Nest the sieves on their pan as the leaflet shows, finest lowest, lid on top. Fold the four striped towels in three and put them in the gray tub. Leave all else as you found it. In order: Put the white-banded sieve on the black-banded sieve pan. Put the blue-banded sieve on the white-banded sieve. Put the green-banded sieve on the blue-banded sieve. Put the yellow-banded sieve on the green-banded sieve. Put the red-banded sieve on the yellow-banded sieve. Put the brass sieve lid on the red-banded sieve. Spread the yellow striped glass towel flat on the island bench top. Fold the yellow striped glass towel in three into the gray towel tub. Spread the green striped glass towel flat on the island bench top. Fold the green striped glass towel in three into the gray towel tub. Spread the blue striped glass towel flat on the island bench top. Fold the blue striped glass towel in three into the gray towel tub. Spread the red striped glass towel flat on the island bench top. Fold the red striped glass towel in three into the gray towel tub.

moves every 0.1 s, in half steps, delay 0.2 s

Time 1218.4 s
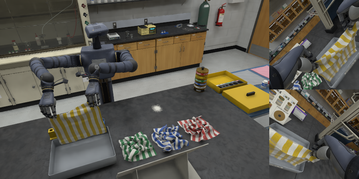C532 R378653442504598480522480404000t516540626i523554627m503552627r487547622l473548609e319612537 L429650458499598480503520598000t515465625i521452625m504451627r487453622l472451609e488628545

R505418510 L505432510e492458505
R512422521502502500500 L513434517e503462508
R525448542502504500500 L528458534500502498500
R540478561502504500500 L542482551502504498500
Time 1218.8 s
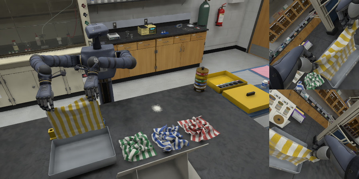C532 R378639443504598480522480404000t516540626i523554627m503552627r487547622l473548609e322607539 L429638459499598480503520598000t515465625i521452625m504451627r487453622l472451609e486621546

R547498572504504502500 L548500560504504500500
R549506574504504500500 L550508562504504500500
R545510573502504500500 L548512562504504500500
R541510573504504500500 L546512562504504500500
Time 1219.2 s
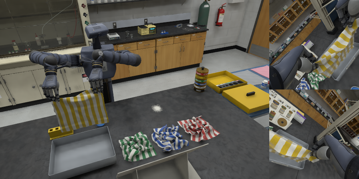C532 R386633455503598482519482403000t516540626i523554627m503552627r487547622l473548609e321601542 L437632469500598481505519598000t515465625i521452625m504451627r487453622l472451609e497619550

R543510573504504500500 L546512562504504500500
R545510571504504500500e513474511 L548510560504506500500e561508539
R547510572504504500500 L550510560504506498500
R547510574504504502500 L550510562504504498500
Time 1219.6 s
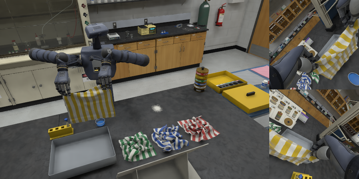C532 R395635471503599484516484403000t516540626i523554627m503552627r487547622l473548609e321597545 L447635483499599483508517598000t515465625i521452625m504451627r487453622l472451609e512623556

R545510573504504500500 L546512562504504500500
R543510573504504500500 L546512560504504500500
R543510573504504500500 L546510560506504500500
R545510573504504500500 L546510560504504500500
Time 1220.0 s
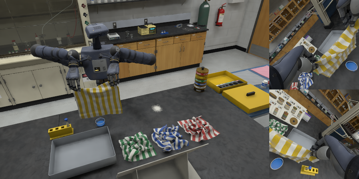C532 R406637487502599486512486402000t516540626i523554627m503552627r487547622l473548609e325591547 L458637496499599485512515598000t515465625i521452625m504451627r487453622l472451609e525626566

R547510572e542470505 L548510560504504498500
R547510572504504500500 L548510562504504498500
R543510571 L546510560504504500500
R539510565504502502500 L540510553504504500500
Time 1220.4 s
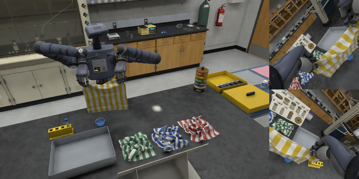C532 R416640503502599488510488401000t516540626i523554627m503552627r487547622l473548609e332586547 L469640509499599487515513598000t515465625i521452625m504451627r487453622l472451609e536629578

R529506548502502502500 L529506538
R518504529502502500500 L518504523502502500500
R505502512 L507502511
hold
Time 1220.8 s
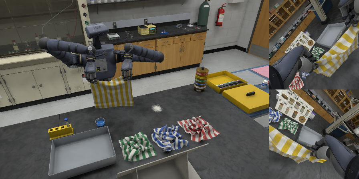C532 R424641517500599489507489401000t516540626i523554627m503552627r487547622l473548609e342581548 L478642521498599489517511598000t515465625i521452625m504451627r487453622l472451609e543631590

R498500500
R500500500
hold
hold
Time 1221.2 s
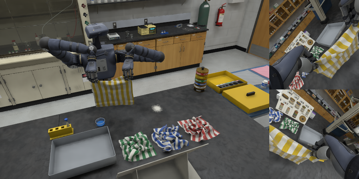C532 R425642519500600490507490401000t516540626i523554627m503552627r487547622l473548609e343581548 L478642522498599490518510598000t515465625i521452625m504451627r487453622l472451609e544632592

B500500505
B500500518
B500500536
R504500502 L506500502 B500500551
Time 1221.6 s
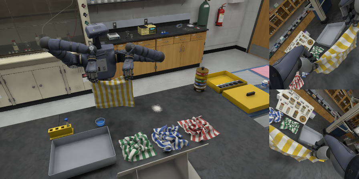C532 R426642519500600490507490401000t516540626i523554627m503552627r487547622l473548609e344581548 L479642523498599490518510598000t515465625i521452625m504451627r487453622l472451609e545632592

L508500505 B500500558
R506498502 B500500558
B500500549
R496500500 B500500535
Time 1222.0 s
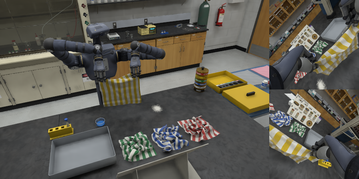C532 R441642522502600490521490403000t516540626i523554627m503552627r487547622l473548609e356581539 L494642533500599490504510599000t515465625i521452625m504451627r487453622l472451609e549632612

L494498498 B500500517
R494500498 L494498496
hold
hold
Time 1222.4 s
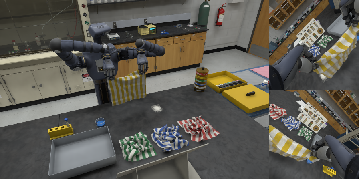C532 R454642526503600491532490406000t516540626i523554627m503552627r487547622l473548609e367581534 L505642544501599490493511599000t515465625i521452625m504451627r487453622l472451609e550632628

hold
hold
hold
hold
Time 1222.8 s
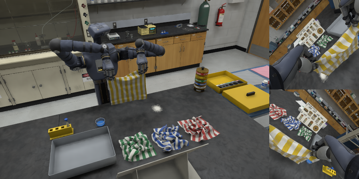C532 R453642526503600491532490406000t516540626i523554627m503552627r487547622l473548609e367581534 L504642543501599490493510599000t515465625i521452625m504451627r487453622l472451609e550632627

hold
hold
hold
hold
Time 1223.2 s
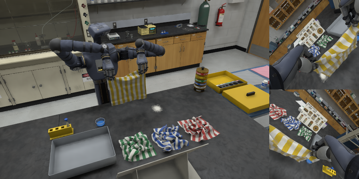C532 R453642526503600491532490406000t516540626i523554627m503552627r487547622l473548609e367581534 L504642543501599490493510599000t515465625i521452625m504451627r487453622l472451609e550632627

hold
hold
hold
hold
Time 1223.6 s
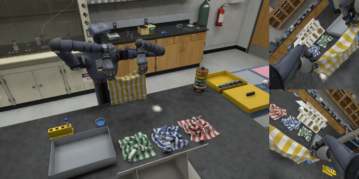C532 R453642526503600491531490406000t516540626i523554627m503552627r487547622l473548609e367581534 L504642543501599490493510599000t515465625i521452625m504451627r487453622l472451609e550632627

hold
hold
hold
hold
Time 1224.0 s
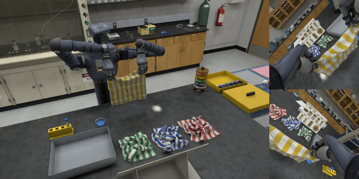C532 R453642526503600491532490406000t516540626i523554627m503552627r487547622l473548609e367581534 L504642543501599490493510599000t515465625i521452625m504451627r487453622l472451609e550632627

hold
hold
hold
hold
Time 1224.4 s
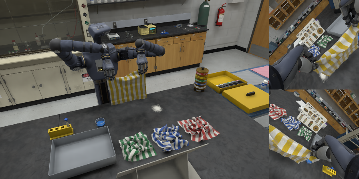C532 R453642526503600491532490406000t516540626i523554627m503552627r487547622l473548609e367581534 L504642543501599490493510599000t515465625i521452625m504451627r487453622l472451609e550632627

hold
hold
hold
hold
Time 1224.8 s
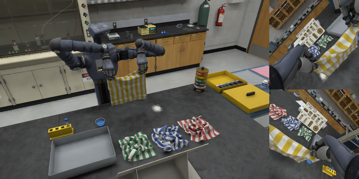C532 R453642526503600491532490406000t516540626i523554627m503552627r487547622l473548609e367581534 L504642543501599490493510599000t515465625i521452625m504451627r487453622l472451609e550632627

hold
hold
hold
hold
hold
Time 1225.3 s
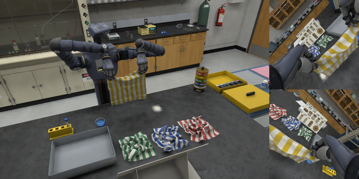C532 R453642526503600491532490406000t516540626i523554627m503552627r487547622l473548609e367581534 L504642543501599490493510599000t515465625i521452625m504451627r487453622l472451609e550632627

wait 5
R498508504 L498508504
R495518510502500500500 L495518510502500500500
R493532518504500500500 L495532516504500500500
R492544521506502502500 L493544520506500500500
R493554518 L495554518
